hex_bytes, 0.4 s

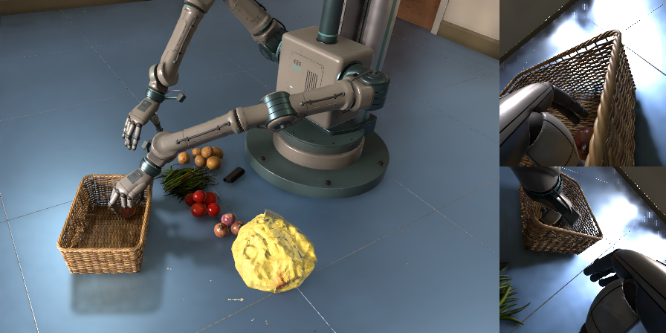R -287 792 1175, 0 100 0, -63 0 -78, 93, tips 15 -10 122, 21 103 119, 4 105 123, -13 105 119, -28 101 98. L -310 884 957, -13 99 -1, 75 11 65, 57, tips 15 -11 122, 24 -83 123, 7 -84 123, -8 -30 74, -17 -31 66. Camera 926, 4 60 80, 100 -7 0

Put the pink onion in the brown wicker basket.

80080080080080080000080080080080080080080080080080080080080080080083E7385008008008006408008008008008008008008008008027F88227FE7F9810
